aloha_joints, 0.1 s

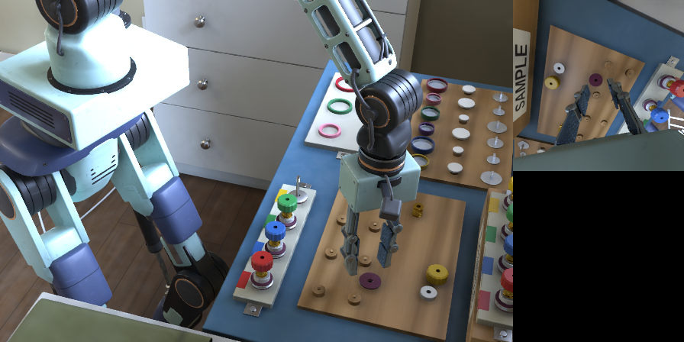R joints -11 46 -8 93 9 43 32, 567 48 59, 0 0 -100, -55 -83 0, 43. Torso joints 373. Base. Camera 949 -699 873, -49 61 -62, 78 63 0
[-0.189, 0.798, -0.142, 1.615, 0.154, 0.743, 0.559, 0.31, 0.373, 0.000, 0.000, 0.000]

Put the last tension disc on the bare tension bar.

[-0.199, 0.810, -0.163, 1.601, 0.177, 0.736, 0.626, 0.31, 0.373, 0.000, 0.000, 0.000]
